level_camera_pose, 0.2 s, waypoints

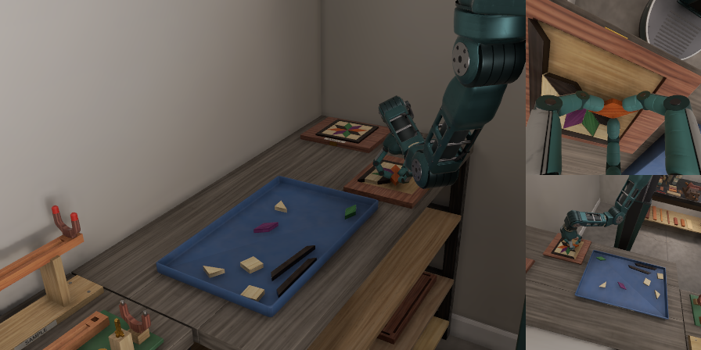R 355 762 1524, -6 100 1, -66 -3 -75, 30, tips 0 -24 136, 20 12 136, -20 12 136. Base. Camera 791, -2 43 90, 100 5 0
R589691631494600501434497425030t500500500i500500500m500500500 B500500500

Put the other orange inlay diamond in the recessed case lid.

R588692631494600501434497425027t500500499i499499499m502498499
